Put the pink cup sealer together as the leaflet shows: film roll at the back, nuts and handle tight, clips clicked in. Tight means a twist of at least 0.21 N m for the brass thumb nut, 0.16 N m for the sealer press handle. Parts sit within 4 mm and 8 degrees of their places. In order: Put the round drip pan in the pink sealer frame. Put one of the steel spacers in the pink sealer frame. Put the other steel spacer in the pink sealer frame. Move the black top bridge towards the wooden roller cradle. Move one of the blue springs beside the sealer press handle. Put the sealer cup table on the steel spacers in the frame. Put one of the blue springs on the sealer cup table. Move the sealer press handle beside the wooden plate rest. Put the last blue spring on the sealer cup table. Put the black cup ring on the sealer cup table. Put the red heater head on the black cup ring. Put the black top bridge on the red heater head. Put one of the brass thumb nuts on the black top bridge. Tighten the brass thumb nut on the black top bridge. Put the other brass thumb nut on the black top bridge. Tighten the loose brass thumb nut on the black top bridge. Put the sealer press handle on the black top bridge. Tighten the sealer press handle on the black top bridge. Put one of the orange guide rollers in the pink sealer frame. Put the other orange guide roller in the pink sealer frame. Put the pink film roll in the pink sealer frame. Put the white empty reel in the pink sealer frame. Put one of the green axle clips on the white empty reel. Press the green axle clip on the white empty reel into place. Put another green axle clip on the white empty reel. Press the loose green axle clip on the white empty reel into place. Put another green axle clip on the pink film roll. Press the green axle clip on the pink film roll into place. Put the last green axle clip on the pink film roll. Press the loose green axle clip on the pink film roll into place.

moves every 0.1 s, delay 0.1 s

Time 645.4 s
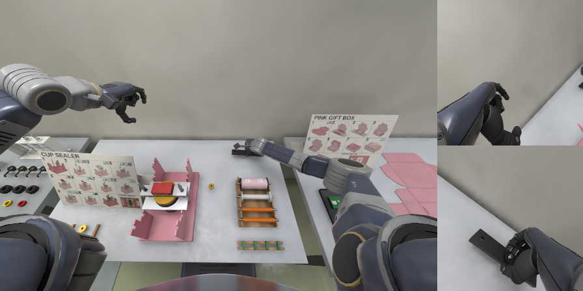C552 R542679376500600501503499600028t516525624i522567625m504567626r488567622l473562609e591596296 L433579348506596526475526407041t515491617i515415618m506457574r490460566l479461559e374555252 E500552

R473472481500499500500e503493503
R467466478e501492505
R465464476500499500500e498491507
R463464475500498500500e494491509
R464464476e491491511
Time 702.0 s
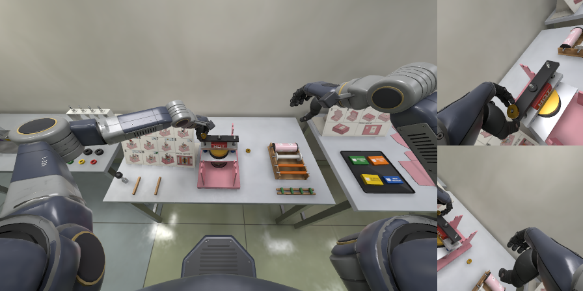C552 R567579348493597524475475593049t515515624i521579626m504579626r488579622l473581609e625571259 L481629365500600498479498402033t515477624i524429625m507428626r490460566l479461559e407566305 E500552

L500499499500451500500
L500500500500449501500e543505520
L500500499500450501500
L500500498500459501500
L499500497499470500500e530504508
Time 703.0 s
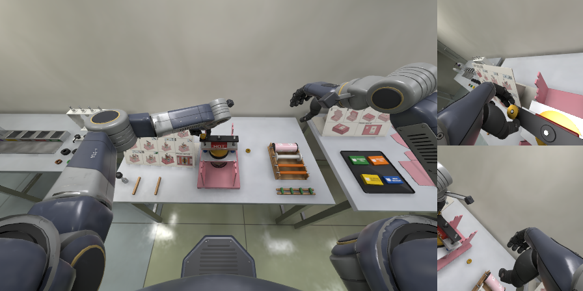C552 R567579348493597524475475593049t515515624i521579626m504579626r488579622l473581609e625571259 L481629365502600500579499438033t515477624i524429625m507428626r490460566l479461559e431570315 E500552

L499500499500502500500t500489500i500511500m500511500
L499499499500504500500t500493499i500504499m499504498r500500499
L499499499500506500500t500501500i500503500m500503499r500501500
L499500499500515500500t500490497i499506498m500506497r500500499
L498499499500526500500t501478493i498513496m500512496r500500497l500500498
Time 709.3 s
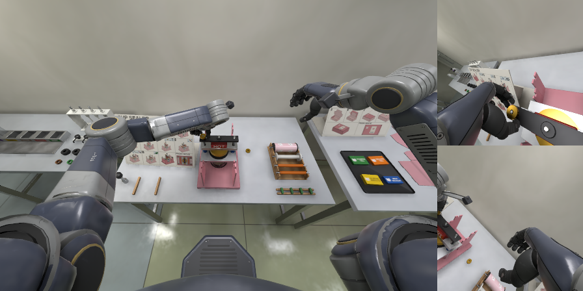C552 R567580348493597524475475593049t515515624i521579626m504579626r488579622l473581609e625571259 L481629365501600500578499437034t515478624i524429626m506429626r490460566l478461559e431575314 E500552

L498500498500500500500
hold
L499499499
hold
hold
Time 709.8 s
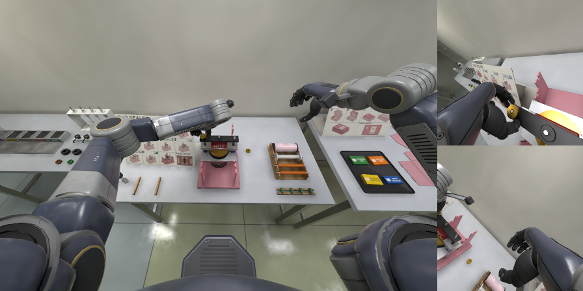C552 R567579348493597524475475593049t515515624i521579626m504579626r488579622l473581609e625571259 L481630365501600500579499438034t515478624i524429626m506429626r490460566l478461559e432575314 E500552

hold
L499499500
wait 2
Li500501500m500501500
L498500498500501500500t500491500i500510500m500510500
L498500498500502500500t500497499i500502499m500502499e497497500
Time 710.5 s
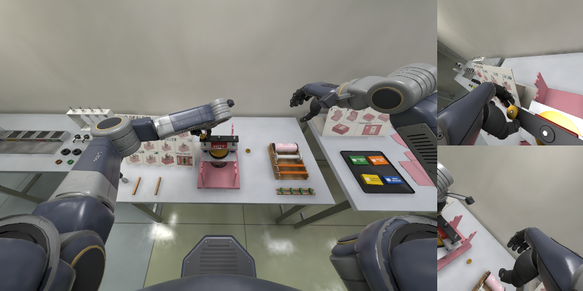C552 R567579348493597524475475593049t515515624i521579626m504579626r488579622l473581609e625571259 L481629365501600500578499438033t515478624i524429626m506429626r490460566l478461559e431575314 E500552

L498500498500503500500t501486497i499507498m500507497r500500498l501500499
L499499499500506500500t502475492i498510496m500510495r500500497l501500497
L499499499500515500500t503468488i498515496m499514495
L498499499500526500500m499513495r500500497l501500497
L498499500500538499500t503469488i498516495m499514495r500500497l501499498e464493489
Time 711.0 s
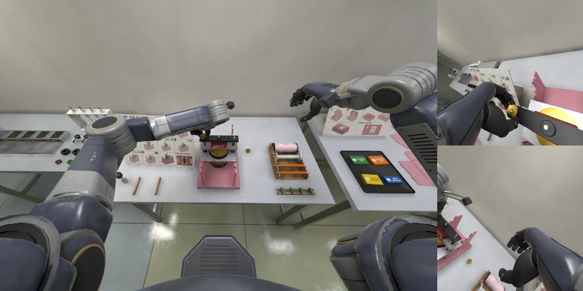C552 R567579348493597524475475593049t515515624i521579626m504579626r488579622l473581609e625571259 L481630365501600499566499425021t516471624i523435625m506436624r490460563l479461557e425573313 E500552

L498499500500546499500l501499498
L499499500500549499500m500512495r500500497l500500498e458494481
L499499500500550500500t502469487l500500498
L500499500501547499500e470495482
L500499499501542499500t501469487r500499498l500499498e478489487
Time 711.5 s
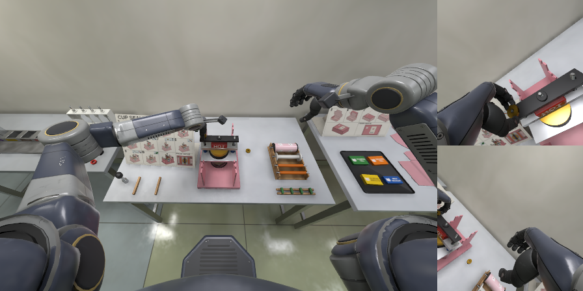C552 R567579348493597524475475593049t515515624i521579626m504579626r488579622l473581609e625571259 L481630365500600498485498401020t517471624i523435625m505437624r490460559l479460553e405570303 E500552

L500499499500539499500
L500499500500537499500
L500499499500535499500t501470488r500499498l500499499
L500499499500535499500
L500499499500537500500t500474490i498514495m500510496r500499499e510515504
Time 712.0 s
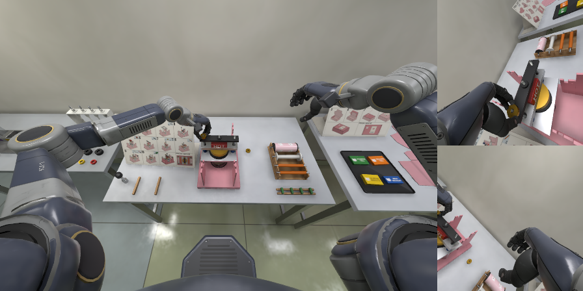C552 R567579348493597524475475593049t515515624i521579626m504579626r488579622l473581609e625571259 L481629365500600498425498434020t516471624i523435625m505437624r490459557l478459551e402572300 E500552

L500499499501538500500t501470488i498516495m500512495r499498499
L500500499501543500500
L500500499500548500500e536503521
L500500498500550500500
L500500498500549500500
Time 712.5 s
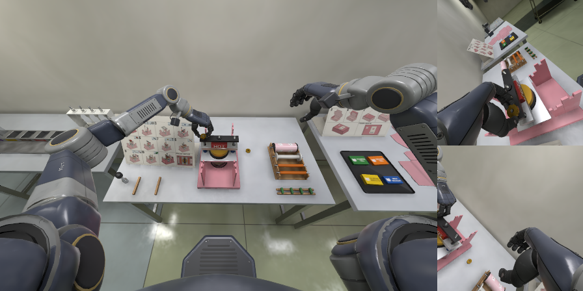C552 R567579348493597524475475593049t515515624i521579626m504579626r488579622l473581609e625571259 L481630366499600499400499509020t515470624i524435625m505437624r490457556l478458551e417575309 E500552

L500499498500541500500
L500499498501530500500
L499499497501517501500
L499499497
L499499498500501501500
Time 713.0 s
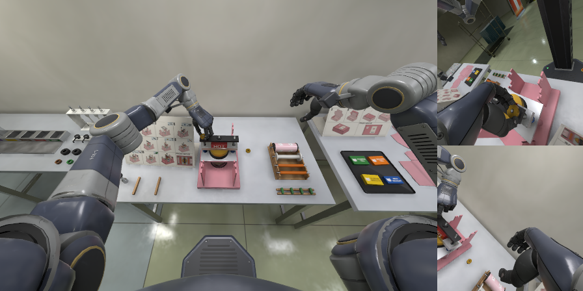C552 R567579348493597524475475593049t515515624i521579626m504579626r488579622l473581609e625571259 L481629365499600500420500561020t514471624i524435625m505437624r490457556l478458551e434572315 E500552

hold
hold
Lt502475491i498513496m500510496
L499499498501499501500t501490498i499505499m500504499
L499499498501497500500t500501500i500499500m500499500
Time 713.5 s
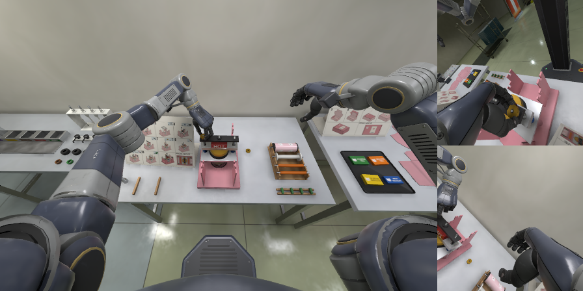C552 R567579348493597524475475593049t515515624i521579626m504579626r488579622l473581609e625571259 L482629365499600500420499561021t515471624i523435625m506437625r490457556l478458551e434572315 E500552

L499500498500493500500t500502500i500498500m500498500e491499497
L499500498500484500500t500502500i500497500m500497500
L498500499500473501500t500502500i500496500m500496500
L498500499500462500500t501503500m500495500r500501502l500501501
L498499499501454500500t501503500i500497500r500502506l501502505e451509476
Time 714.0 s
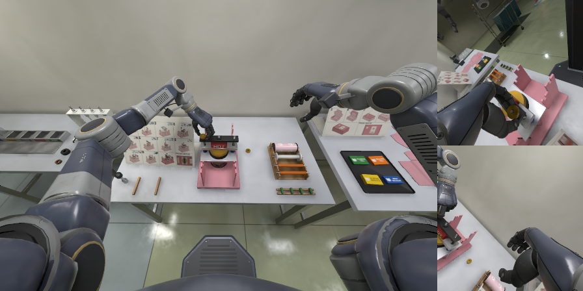C552 R567579348493597524475475593049t515515624i521579626m504579626r488579622l473581609e625571259 L481630365498600499403499525030t514476624i523431625m506432625r490457556l478458551e419575310 E500552

L498498499501451500500t501502500r500502504l500501504e455501476
L498499498500452499500m501499501r501503504l501502504
L499499499501457499500r501502504l501502503e474489485
L500499499501461500500l501501503
L500500499500464500500r500500502
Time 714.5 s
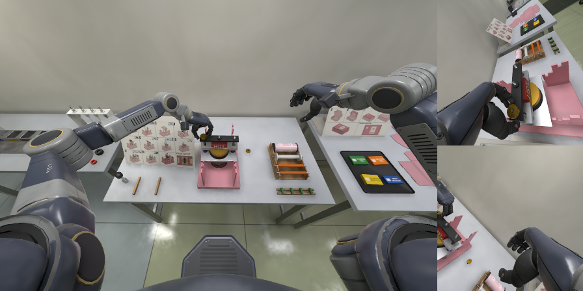C552 R567579348493597524475475593049t515515624i521579626m504579626r488579622l473581609e625571259 L481630366499600499417498444034t515478624i523429625m506429626r491461564l479462558e402571301 E500552

L500500498500465499500r500500502e497487500
L500499498500465499500r499499501l500500501
L499499499500464500500r499499501
L499500499500460500500r500499501l500500501
L500499499500457500500e522502515
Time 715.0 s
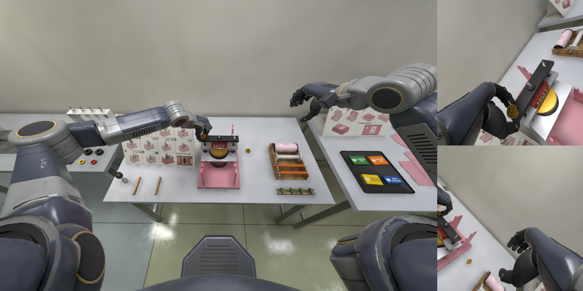C552 R567579348493597524475475593049t515515624i521579626m504579626r488579622l473581609e625571259 L481630365500600498471499404034t515478624i523429625m506429626r490460565l479461559e404567303 E500552

L500499499500453500500
L500499500500450500500e539505521
L500500499500450500500
L499500498500451501500e547506518
L499500498499458501500
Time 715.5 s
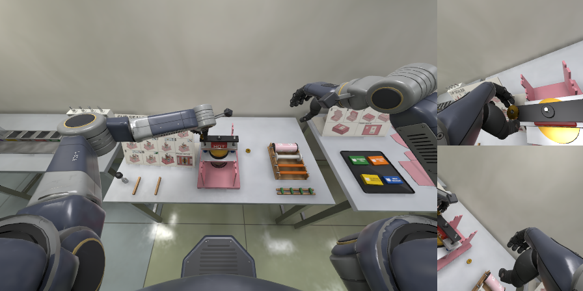C552 R567579348493597524475475593049t515515624i521579626m504579626r488579622l473581609e625571259 L481630365502600500557499418034t515478624i523429625m507429626r490460566l479461559e423570313 E500552

L499500498499469501500
L499500497499483500500
hold
hold
L499500499500500501500
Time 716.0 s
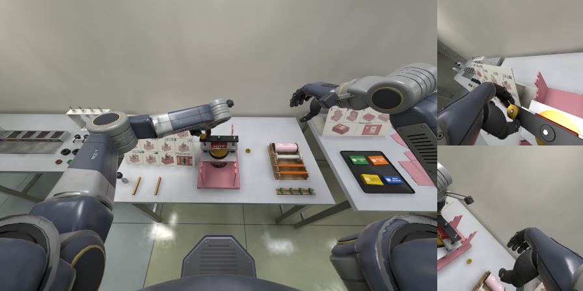C552 R567579348493597524475475593049t515515624i521579626m504579626r488579622l473581609e625571259 L481630365502600500579499438034t515478624i523429625m507429626r490460566l479461559e431572315 E500552

hold
hold
L498499499500501500500t500497500i500503500m500504500
L498499499500502500500t500489500i500511500m500506500
L498499499500503499500t500489500m500506500
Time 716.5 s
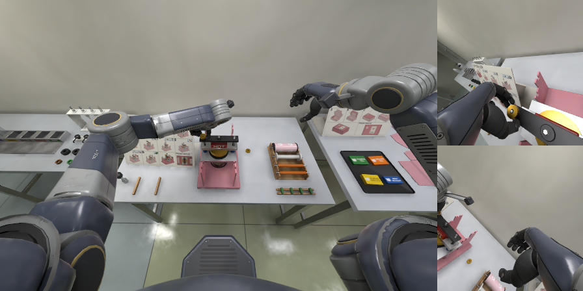C552 R567579348493597524475475593049t515515624i521579626m504579626r488579622l473581609e625571259 L481630365501600500578499437027t515475624i524433625m506433626r490460566l479461559e431571315 E500552

L498499499500506499500t500499500i500505500m500506500
L499500499500516500500t500498499m500501499e488495498
L499500500500527500500t501485495i499508497m500506497r500500499l500499499
L499500499500538500500t502472490i498513495m499510495r500500497l501500497e467493490
L499499499500546500500t502473491i498513496
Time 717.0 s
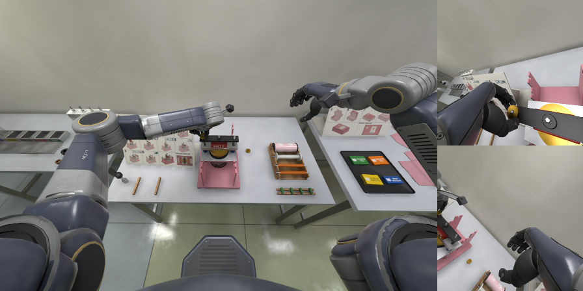C552 R567579348493597524475475593049t515515624i521579626m504579626r488579622l473581609e625571259 L481630365501600499547499412021t515472624i524436625m506437625r490460565l479461558e421569312 E500552

L499499499500549499500t502475492r500500497l501500497e458493481
L499499499500549499500t503473490i498515495m500511496r500500497l500500497
L499499499500545499500t503470488i498517494m500512495e470495482
L499499499500541499500t503467486i497519493m500514494r500500497l500500498e479489487
L499499499500538499500r499500497l500499498
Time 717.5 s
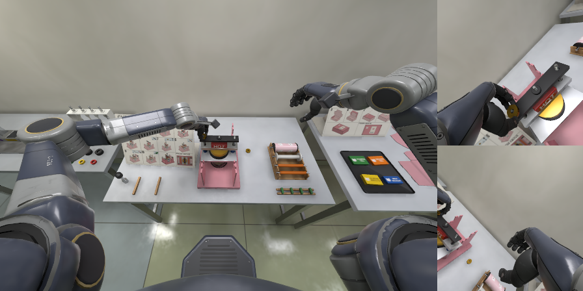C552 R567579348493597524475475593049t515515624i521579626m504579626r488579622l473581609e625571259 L481630365500600498463498407020t515471624i524435626m506437625r491460560l479461554e403565303 E500552

L500499499500535499500
L500499499500534499500r500499498l500499498
L499499499500534499500t503470488i497518493m499513494r500499498
L499499499500536500500t503475491i498515495m499510496l500499499
L500499499500537500500t503471489i498518494m499512495r500499499l500499499
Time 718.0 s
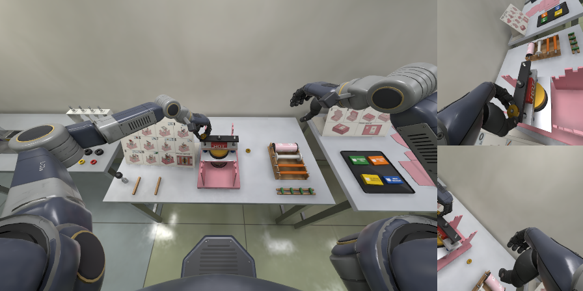C552 R567579348493597524475475593049t515515624i521579626m504579626r488579622l473581609e625571259 L481630365499600498414499449020t515471624i524435626m506437625r490459557l478460552e402571301 E500552

L499499499500541500500t504468487i498520493m499514494
L499499499501547500500r500498499
L500500499501550500500i496520493l500499500
L500500498500550500500t503471489i496518494m500512495e554489527
L500499498500538500500t504469487i496520493m500513494
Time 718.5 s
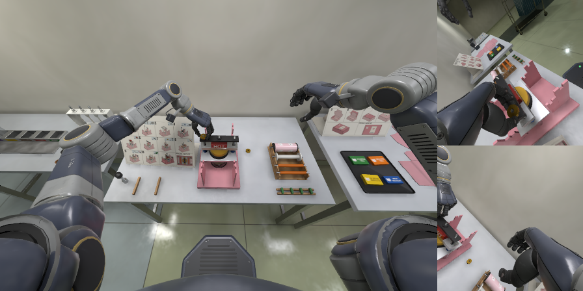C552 R567579348493597524475475593049t515515624i521579626m504579626r488579622l473581609e625571259 L481630366499600499405500532019t515470624i525435626m505437625r490457556l478458551e422574311 E500552

L499499498500521500500
L499499498501511501500t504470488i496519493m500512495
L498499498501509501500t504468487
L498499498500509500500t503476492i496515495m500509497
L499499498500508500500
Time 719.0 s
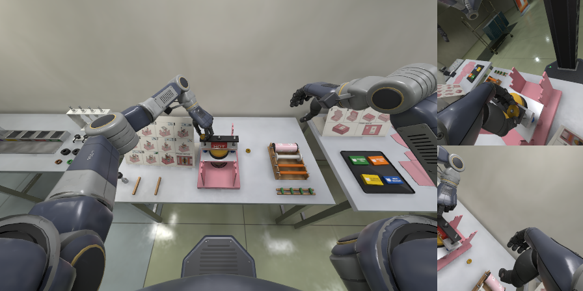C552 R567579348493597524475475593049t515515624i521579626m504579626r488579622l473581609e625571259 L481630366499600500418500557019t515471624i524435626m506437625r490457556l478458551e432572315 E500552

L499499498500505501500t503477492m500509496
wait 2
Lm500508497
hold
Lt501484495i499510497m500505498
Lt500496499i500502499m500501499
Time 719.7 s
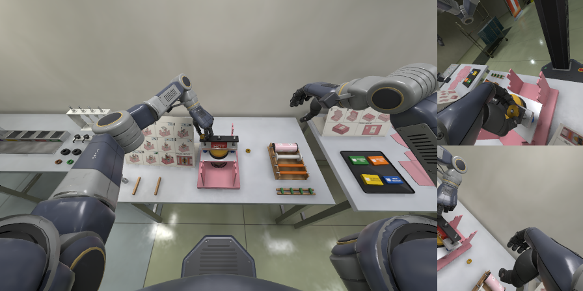C552 R567579348493597524475475593049t515515624i521579626m504579626r488579622l473581609e625571259 L481630365498600500420499561020t515471624i524435626m506437625r490457556l478458551e434572315 E500552

L498499498500499500500t500501500i500499500m500499500
L498499498500497500500t500502500i499498500m500498500
L499499498501492499500t500503500i499497500m500497500
L499499498501482500500t500505500i500495500m500495500r500500501l500500501
L498500499500471500500m500495500r500502504l501502503e464507488
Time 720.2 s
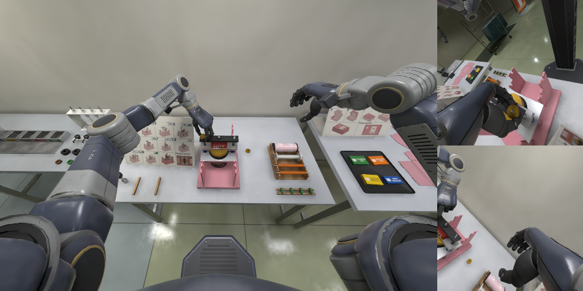C552 R567579348493597524475475593049t515515624i521579626m504579626r488579622l473581609e625571259 L481630365498600500412498548028t515475624i523431626m506433625r490457556l478458551e428573313 E500552

L498500499500460500500r500501503l501503504
L498500498500453500500t500501500r500502506l500501503
L499499498501451499500m501499500l500501502e458502477
L500499498501453499500i500501499r500500504l500500502
L500499499500459499500r500500502e477487487
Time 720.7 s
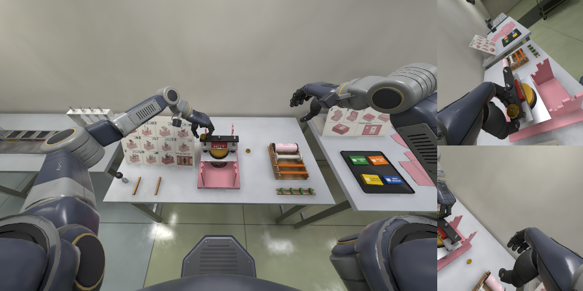C552 R567579348493597524475475593049t515515624i521579626m504579626r488579622l473581609e625571259 L481630366498600499405498467034t515478624i524429626m506429625r490460563l478461556e405575302 E500552

L500499499500463499500r500500502l500500502
L500499499500465499500t500499500r500500502
L500499499500465499500l500500502e497487500
L499499498500465500500r500500501
L499500498500464500500
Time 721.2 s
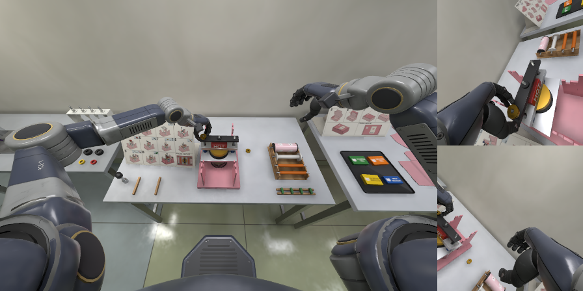C552 R567579348493597524475475593049t515515624i521579626m504579626r488579622l473581609e625571259 L481630365500600498446499416033t515477624i524429625m507429625r490459566l478461558e401566301 E500552

L500499499500460500500l501500501
L500499499500457500500e522502515
L500499500500453500500
L500500500500450500500e539505521
L500500499500449501500
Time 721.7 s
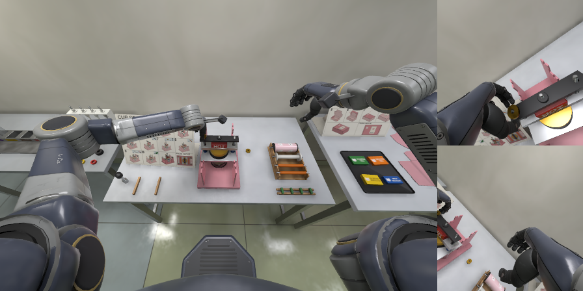C552 R567579348493597524475475593049t515515624i521579626m504579626r488579622l473581609e625571259 L481630365502600499526499403033t515477624i524429625m507429625r490460566l479461559e414568309 E500552

L499499498500451501500e545506517
L499500498499460501500
L499500498499471501500
L499500497500484500500
L499500498500495500500
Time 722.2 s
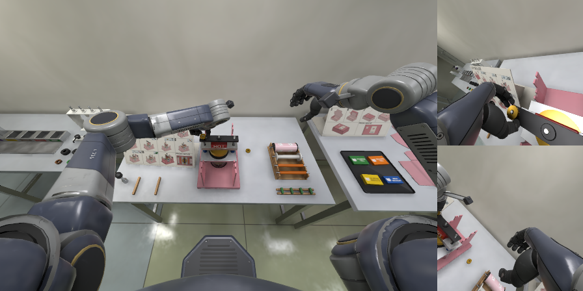C552 R567579348493597524475475593049t515515624i521579626m504579626r488579622l473581609e625571259 L481630365501600501578499438033t515477624i524429625m507429625r490460566l479461559e431571315 E500552

hold
hold
L499499499500501500500t500496500i500503500m500504500
L499499499500502500500t500489500i500510500m500511500
L498500499500503500500t500497500i500501501m500501500
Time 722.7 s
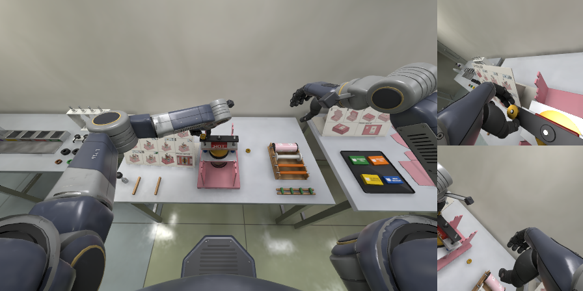C552 R567579348493597524475475593049t515515624i521579626m504579626r488579622l473581609e625571259 L481630365501600500578499437025t515474625i524433625m507433625r490460566l479461559e431571315 E500552

L498500499500506500500t501487497i499504499m499504498r500500498l500500499
L499500499500515500500t503475491i498509497m499508495r500500497l500500497e486495497
L498499499500526500500t504468487i498514495m499514494
L498499500500537500500t503470487i499514495r500500497l501500498e467494490
L498499501500545499500t503469487i498517495m500514495r500500497l501499498e460494485
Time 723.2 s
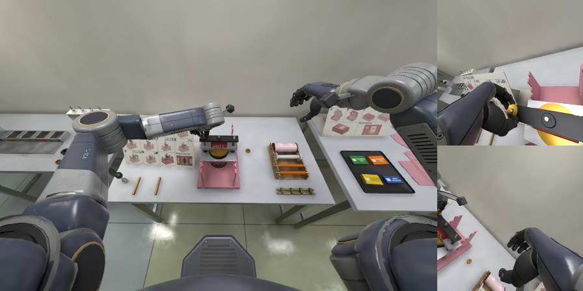C552 R567579348493597524475475593049t515515624i521579626m504579626r488579622l473581609e625571259 L481630365501600499549499413020t516470624i523434625m506436624r491460563l479460556e421569312 E500552

L498499500500549499500l501499498e457492481
L498499500501548500500i498516495r499500497l500500498
L499499500501540500500l500500498
L499499500500529499500t502469487r500499497l500500498e483498489
L500499500500516499500
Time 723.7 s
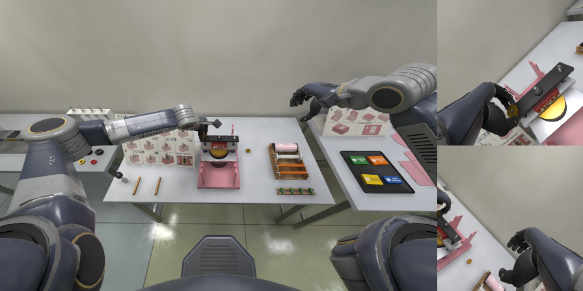C552 R567579348493597524475475593049t515515624i521579626m504579626r488579622l473581609e625571259 L481630365500600498474499403020t516470624i524434625m506436624r490460559l479460553e405566304 E500552

Lr500499498l500499498
hold
hold
L499499500500505500500r500499499l500499499
L499499500500511500500
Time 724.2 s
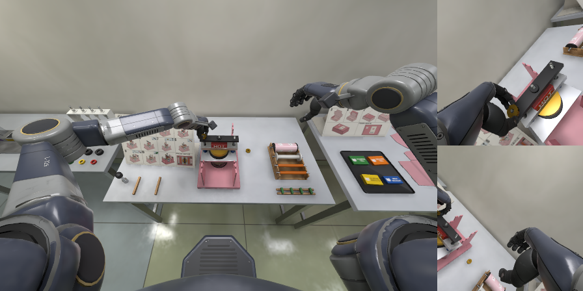C552 R567579348493597524475475593049t515515624i521579626m504579626r488579622l473581609e625571259 L481630365500600499467499406020t515470624i524434625m506436624r490458557l478458551e403566303 E500552

L499499500500515500500
L500499499500518500500
L500499499500520499500e496500497
L500499500500520499500
L500499499501520500500
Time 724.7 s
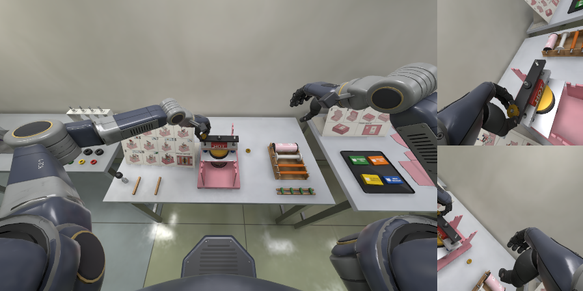C552 R567579348493597524475475593049t515515624i521579626m504579626r488579622l473581609e625571259 L481630365500600498438499422020t516470624i524434625m506436624r490458556l478458551e401566301 E500552

L500499499501520500500
L500499499500520500500
L500499499500520500500
L500499499500521500500
L500499498500521500500e509508505
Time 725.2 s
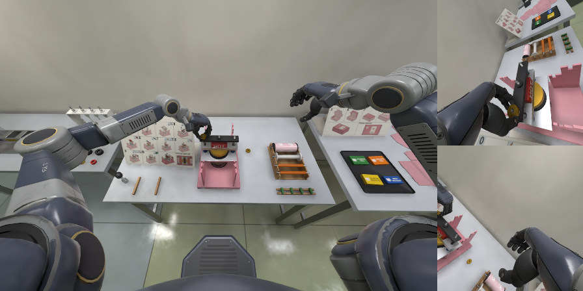C552 R567579348493597524475475593049t515515624i521579626m504579626r488579622l473581609e625571259 L481630366499600499413499450020t518470624i524434625m506437624r490458556l478458551e403573301 E500552

L500499498500520500500t499469487m499512495r499499500
L500499498500519500500
L500499498500515500500
L500499498500510500500t496469487i498517494
L500499498500508500500
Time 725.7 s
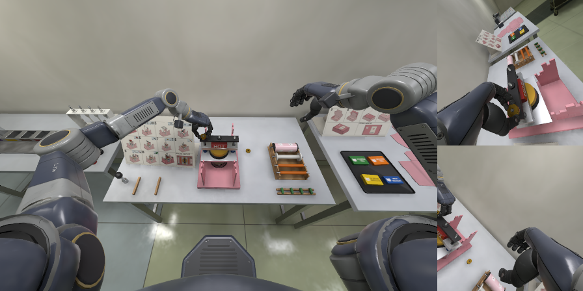C552 R567579348493597524475475593049t515515624i521579626m504579626r488579622l473581609e625571259 L481630366499600499403499477019t520470624i524434625m505437624r490457556l478458551e407576303 E500552

L500499498500507500500
L501499498500507500500t494470487
L501499498500508500500
L500499498500508500500
L500499498500507500500t493470487
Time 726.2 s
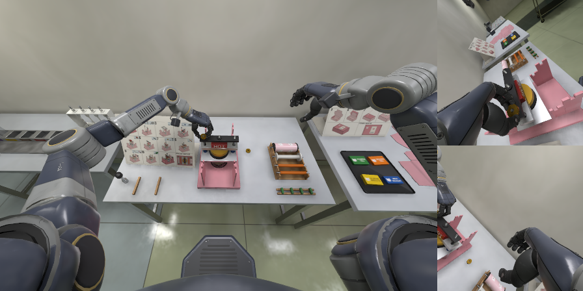C552 R567579348493597524475475593049t515515624i521579626m504579626r488579622l473581609e625571259 L481630366500600499401499490018t519469624i524434625m504437624r490457556l478458551e410576305 E500552

L501499498500507500500e507496505
L500499499500498500500
Lt491470487
hold
hold
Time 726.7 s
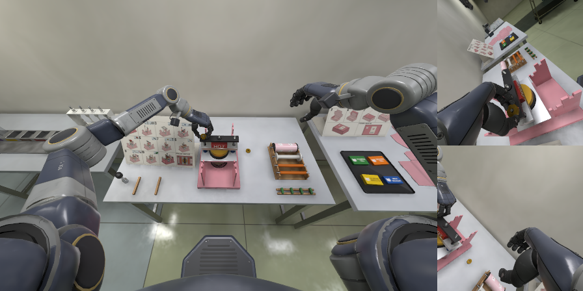C552 R567579348493597524475475593049t515515624i521579626m504579626r488579622l473581609e625571259 L481630366499600499401499490019t518469624i525434625m504437624r490457556l478458551e410576305 E500552

L500499499
Lt495482494i498510497m501507497
L501499498t499497499i500502499m500501499
L501499498501499500500t500501500i500499500m500499500
L501499498501497500500t500502500i500497500m500497500
L500499498500494500500t499502499i500496500m500496500
L499499498500490500500t499505499i500495500m500494500r500501501l500501501
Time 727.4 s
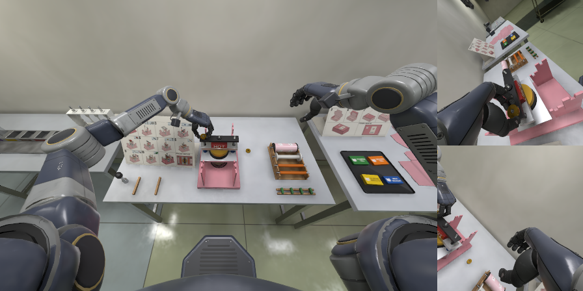C552 R567579348493597524475475593049t515515624i521579626m504579626r488579622l473581609e625571259 L482630365499600499401499486025t518474624i525432625m504435624r490457556l478458551e408576304 E500552

L499499499500488500500t498505500i500498501m501495501r500500503
L499499499500488500500t497504501r500501504l501502505
L499500499500490500500t498501501i499500500m502499501r501503505l501501503
Lr500502506l501501506
Lm501500500r500501505l500501504
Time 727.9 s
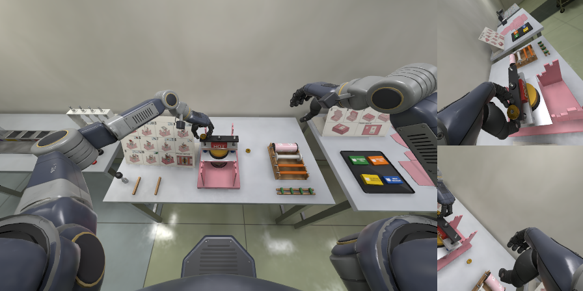C552 R567579348493597524475475593049t515515624i521579626m504579626r488579622l473581609e625571259 L482630365499600499406499467034t516478625i524429625m506429625r490460561l478460555e405575302 E500552

Ll500501504
Lr500500502
Lt499492500i500506500m500507500
L499499499500501500500t499495499i500504500m500503500
L499499499500502500500t500487497i499505499m500506498r500500499l501500499
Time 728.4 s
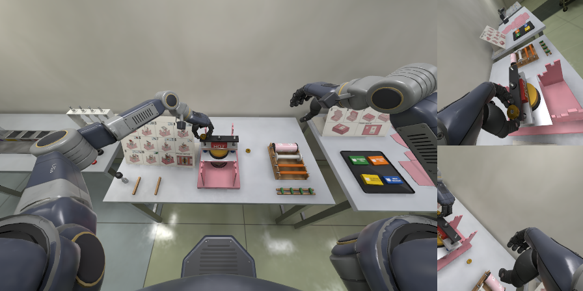C552 R567579348493597524475475593049t515515624i521579626m504579626r488579622l473581609e625571259 L481630365499600499405499468025t515473625i524433625m506433625r490460566l478461559e405575302 E500552

L499499499500503500500t500499500i500504500m500505500r500499500l501500500
L500499499500505500500t500499500i500501500m500501500
L500499499500509500500t501487497i499507499m500506498r500500499l500500499
L499499498500511500500t502473490i498512496m499511494r500500497l500500497
L499499498500510500500t503467486i498516494m499514493
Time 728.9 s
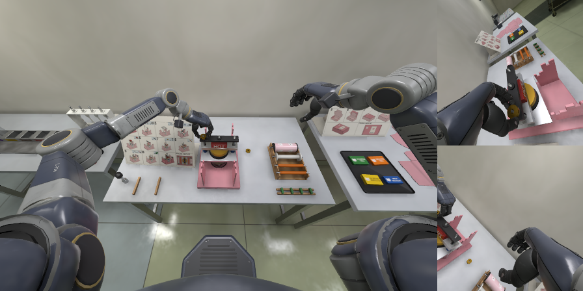C552 R567579348493597524475475593049t515515624i521579626m504579626r488579622l473581609e625571259 L481630365499600499402499480021t516471624i523434625m506435625r490460565l479461558e407576303 E500552

L500499499500508500500t502469487r500500497l501499497
Lt501469487i498517494m500515494r500500497
Ll501499498
Lr500500497l500500498
hold
L500499498501502500500t499469487r500499497l500500498
